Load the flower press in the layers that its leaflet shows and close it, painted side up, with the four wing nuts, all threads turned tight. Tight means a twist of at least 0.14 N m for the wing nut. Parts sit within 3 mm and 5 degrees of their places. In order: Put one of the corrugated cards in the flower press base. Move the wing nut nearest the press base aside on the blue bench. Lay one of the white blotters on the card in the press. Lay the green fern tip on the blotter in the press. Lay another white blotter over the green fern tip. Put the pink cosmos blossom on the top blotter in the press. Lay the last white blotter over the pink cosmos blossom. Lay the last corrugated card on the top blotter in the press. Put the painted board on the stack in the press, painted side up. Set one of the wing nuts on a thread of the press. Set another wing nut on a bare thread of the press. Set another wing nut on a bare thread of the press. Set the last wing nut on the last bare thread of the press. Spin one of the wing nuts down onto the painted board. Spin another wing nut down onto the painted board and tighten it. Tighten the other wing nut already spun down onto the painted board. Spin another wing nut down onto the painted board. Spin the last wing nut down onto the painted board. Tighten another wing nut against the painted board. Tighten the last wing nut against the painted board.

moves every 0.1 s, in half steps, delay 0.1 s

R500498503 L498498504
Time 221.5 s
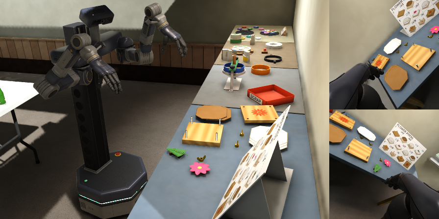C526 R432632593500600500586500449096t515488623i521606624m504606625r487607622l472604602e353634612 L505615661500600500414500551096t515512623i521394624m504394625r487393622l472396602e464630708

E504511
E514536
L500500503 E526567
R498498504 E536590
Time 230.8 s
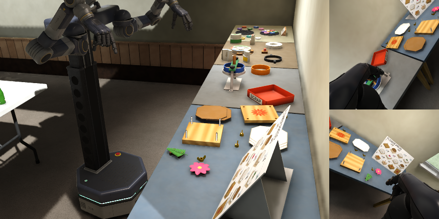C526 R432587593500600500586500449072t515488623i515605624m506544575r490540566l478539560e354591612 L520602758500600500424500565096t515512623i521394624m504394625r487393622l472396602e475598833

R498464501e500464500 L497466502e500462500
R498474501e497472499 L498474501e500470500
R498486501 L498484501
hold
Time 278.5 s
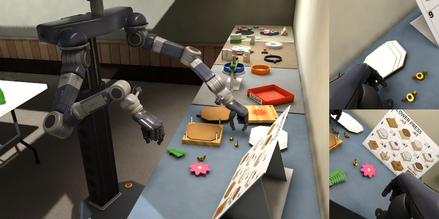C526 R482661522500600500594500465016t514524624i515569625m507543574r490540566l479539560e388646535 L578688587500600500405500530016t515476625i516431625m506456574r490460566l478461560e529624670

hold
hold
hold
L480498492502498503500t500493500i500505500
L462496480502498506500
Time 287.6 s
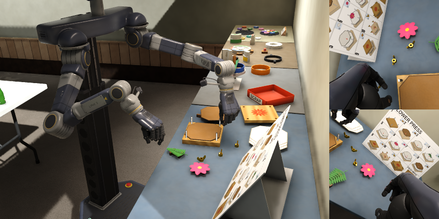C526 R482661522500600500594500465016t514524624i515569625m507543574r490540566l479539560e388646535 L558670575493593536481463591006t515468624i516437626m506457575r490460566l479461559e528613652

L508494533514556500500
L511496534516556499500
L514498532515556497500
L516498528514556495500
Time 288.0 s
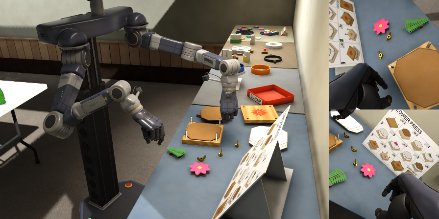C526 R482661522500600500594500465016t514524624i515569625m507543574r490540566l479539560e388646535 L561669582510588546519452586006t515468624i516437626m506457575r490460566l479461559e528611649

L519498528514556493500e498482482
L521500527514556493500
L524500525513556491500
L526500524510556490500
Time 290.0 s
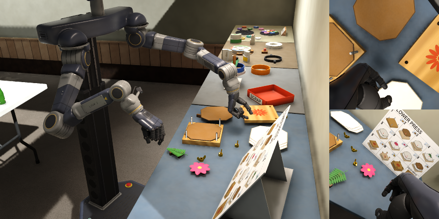C526 R482661522500600500594500465016t514524624i515569625m507543574r490540566l479539560e388646535 L591676597577558473555419481006t515468624i516437626m506457575r490460566l479461559e532613670

L501522502499500498500
L504546502499500496500e493520490
L506562501498500494500e490524490
L506564501497500492500e489528488
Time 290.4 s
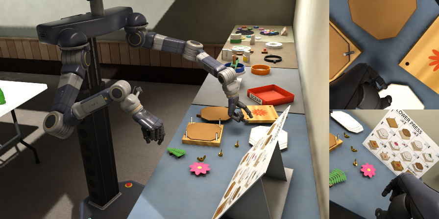C526 R482661522500600500594500465016t514524624i515569625m507543574r490540566l479539560e388646535 L592682597578556473553417481006t515468624i516437626m506457575r490460566l479461559e531615669

L504554502498500494500
L503538501
L511518498499500498500
L517504496
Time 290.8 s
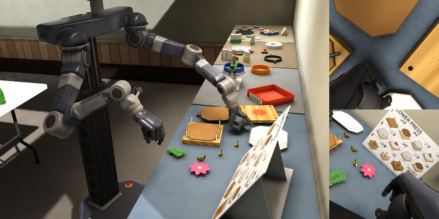C526 R482661522500600500594500465016t514524624i515569625m507543574r490540566l479539560e388646535 L593693597580554472550416482006t515468624i516437626m506457575r490460566l479461559e529620667

L518500495
L517498496
L509498499
hold
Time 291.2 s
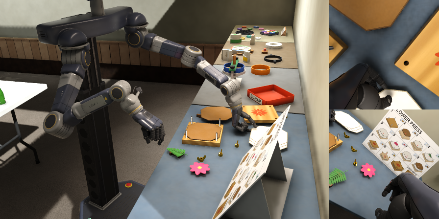C526 R482661522500600500594500465016t514524624i515569625m507543574r490540566l479539560e388646535 L597694596580553472550415482006t515468624i516438626m506457575r490460566l479461559e529621663

L498498501
hold
Lt500496500i500505500
L498494504499498496500i500506500
L496490505497498492500t500496500i501506500
L495490506494500485500t500496500i501506500
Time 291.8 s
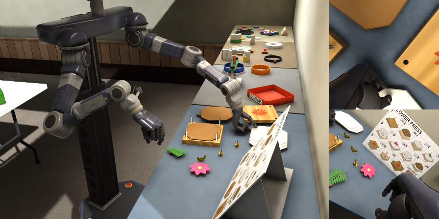C526 R482661522500600500594500465016t514524624i515569625m507543574r490540566l479539560e388646535 L598693596581552472549415483002t515466624i516441626m506457575r490460566l479461559e529621663

L491492508491500477500t500496500i501506499
L488494508490500471500t500496500
L489496505490500471500t500496500i500503499
L492496503491500477500t500498499e500504517
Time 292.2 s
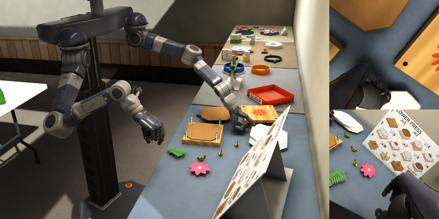C526 R482661522500600500594500465016t514524624i515569625m507543574r490540566l479539560e388646535 L597691597588537470535407488000t515462624i517447625m506457575r490460566l479461559e529622670

L496492501494500485500t500494498i501507498m500500497r500500498l500499498
L496484501495500486500r500500497l500500497
L497476502494500487500i501508498m500500497
L498468504494500485500t501493498m500500497r500500497l501500497
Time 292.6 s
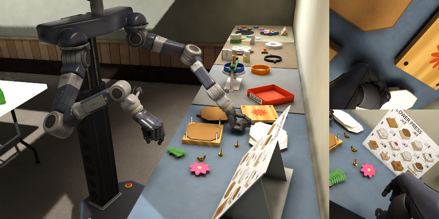C526 R482661522500600500594500465016t514524624i515569625m507543574r490540566l479539560e388646535 L596689596592523469521403493000t515461624i517448625m507457572r490460564l479461558e529622674

L497466502494500485500m500500497r500500497
L497480502496500491500m500500497l501499498
L498492501m500500497r500500497l500499498
hold
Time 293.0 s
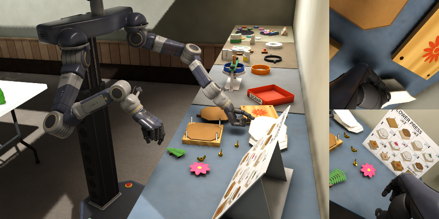C526 R482661522500600500594500465016t514524624i515569625m507543574r490540566l479539560e388646535 L595683597594513468512401497000t515462624i517449625m507457569r490460561l479461555e529622677

Lm500500497r500499498
L499494503m500499498l500499499
L498472504
L492446503m500499499r499499499
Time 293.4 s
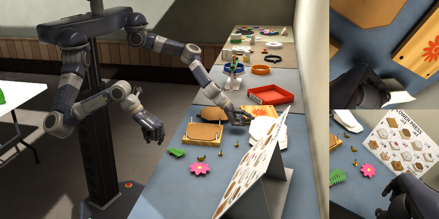C526 R482661522500600500594500465016t514524624i515569625m507543574r490540566l479539560e388646535 L596682597594513468512401496000t515462624i517449625m507456566r491459559l479460553e529622677

L469432504499500498500
L440432507501498497500
L419446512
L405460513498496497500e501492516
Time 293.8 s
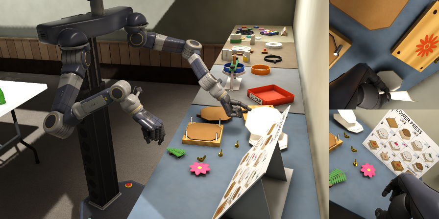C526 R482661522500600500594500465016t514524624i515569625m507543574r490540566l479539560e388646535 L589670598594512468511401496000t515462624i517449625m507456565r490458558l479459552e531617682

L398472514498496497500
L397480512499496496500
L395486513
L394490511501496497500
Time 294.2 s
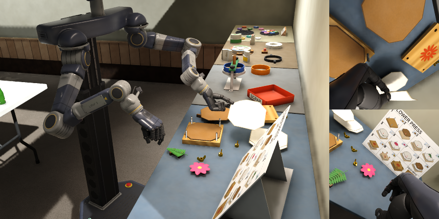C526 R482661522500600500594500465016t514524624i515569625m507543574r490540566l479539560e388646535 L568662600595510470509400497000t515462624i517449625m507455565r490458558l479459552e531617685

L394494511499496496500
L392500512498496497500
L394504514499496498500
L395508513501496497500
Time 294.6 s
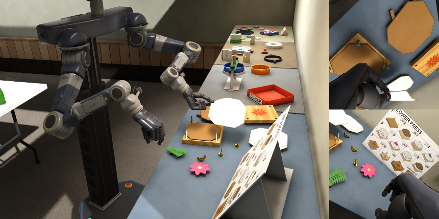C526 R482661522500600500594500465016t514524624i515569625m507543574r490540566l479539560e388646535 L545661603596508472507400498000t515462624i517449625m507455565r490458558l479459552e529622681

L400512512499496496500
L409516511
L441524509499498498500
L472528505
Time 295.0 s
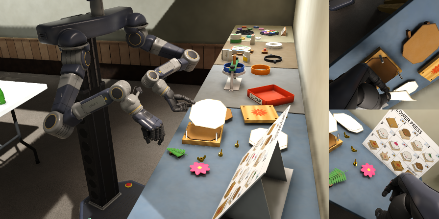C526 R482661522500600500594500465016t514524624i515569625m507543574r490540566l479539560e388646535 L524664605596506474505400498000t515462624i517449625m507455565r490458558l479459552e526630670

L492518503
hold
hold
Lt502491497i501505498r500499499
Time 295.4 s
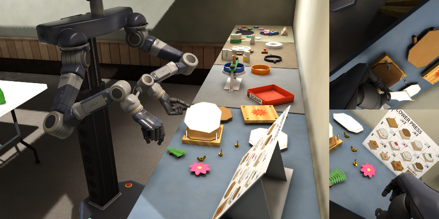C526 R482661522500600500594500465016t514524624i515569625m507543574r490540566l479539560e388646535 L520667606597505474505400499000t515462624i517449625m507455565r490458558l479459552e524632668

hold
L501496502498496508500
L506496501494490516500
L510494500490488524500
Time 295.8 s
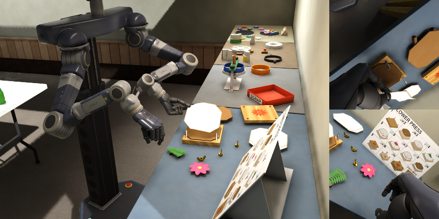C526 R482661522500600500594500465016t514524624i515569625m507543574r490540566l479539560e388646535 L521667606597507476507400499000t515462625i517451625m507455565r490457558l479459552e524633669

L511494502487486528500
L511494502486488529500
L513494501484490530500
L514496503484494530500
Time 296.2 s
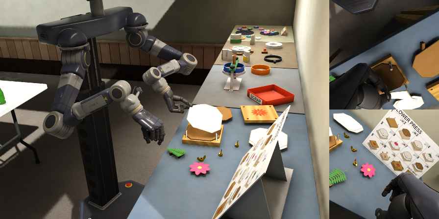C526 R482661522500600500594500465016t514524624i515569625m507543574r490540566l479539560e388646535 L523667606596525483526404509000t515462625i517451625m507455565r490457558l479459552e523635675

L514500503485498527500
L512502504484502526500
L512504504485506525500
L512506504485508525500
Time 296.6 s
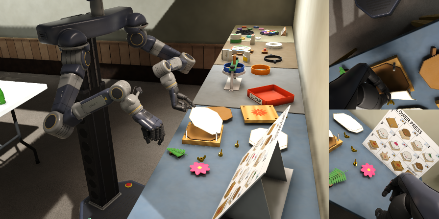C526 R482661522500600500594500465016t514524624i515569625m507543574r490540566l479539560e388646535 L526668606589543482546414521000t515462625i517451625m507455565r490457558l479459552e521636686

L513504505487508523500
L511502505490506517500
L507502503492504510500
L501502502495504506500
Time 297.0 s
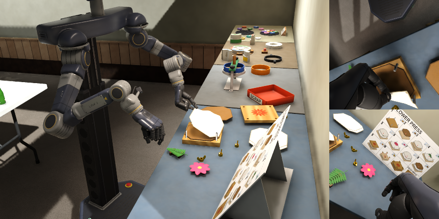C526 R482661522500600500594500465016t514524624i515569625m507543574r490540566l479539560e388646535 L528669606579554473560425526000t515462625i517451625m507456565r490457558l479459552e518638696

hold
L498498501500500500500i500503499
hold
Lt501493498i500502499
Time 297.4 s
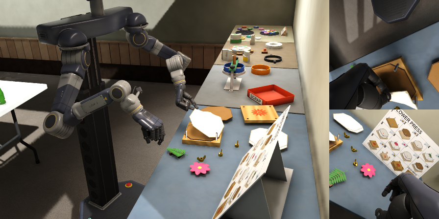C526 R482661522500600500594500465016t514524624i515569625m507543574r490540566l479539560e388646535 L528669606577556470563427527000t515462625i517451625m507456565r490457558l479459552e517638698

Lt500498500i500501500
L499498503t500501500i500499500
L501496504t500502500i500498501
L503494505t500503500i499497501
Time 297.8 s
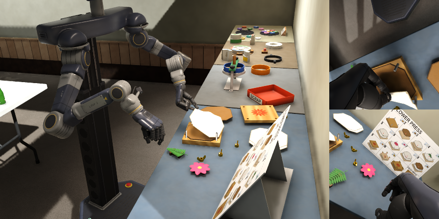C526 R482661522500600500594500465016t514524624i515569625m507543574r490540566l479539560e388646535 L529669606578556470563427527000t515463625i517450625m507455565r490457558l479459552e517638698

L502494506t500504499i499495501
L500492507t501512499i498482500m500501504r500502503l500502502
L500492507t500510500i498486500m500500506r500502504l501502503
L498494508t500505500i499490499m500501507r500501503l500501505
